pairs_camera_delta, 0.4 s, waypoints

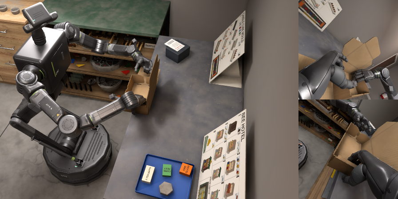R -74 55 1600, 2 66 75, 30 -72 63, 40, tips 15 19 124, 21 74 125, 4 75 125, -12 75 122, -27 77 109. L -33 -168 1686, -18 70 -69, -98 -11 15, 48, tips 15 -4 124, 15 -90 125, 6 -44 74, -9 -41 66, -21 -39 59. Base. Camera 1250, -2 -66 -75

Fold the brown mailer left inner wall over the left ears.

R: position x=-1 y=+8 z=+10 rotation rx=-0.2 ry=+0.1 rz=+0.1 grip=+1 thumb thumb_x=+0 thumb_y=+0 thumb_z=+0 index index_x=+0 index_y=+0 index_z=+0 middle middle_x=+0 middle_y=+0 middle_z=+0 ring ring_x=+0 ring_y=+0 ring_z=+0 little little_x=+0 little_y=+0 little_z=+0 | L: position x=-10 y=-33 z=+20 rotation rx=-0.1 ry=+0.0 rz=+0.0 grip=+1 thumb thumb_x=+0 thumb_y=+0 thumb_z=+0 index index_x=+0 index_y=+0 index_z=+0 middle middle_x=+0 middle_y=+0 middle_z=+0 ring ring_x=+0 ring_y=+0 ring_z=-1 little little_x=+0 little_y=+0 little_z=+0 | base forward=+0 left=+0 turn_left=+0.0
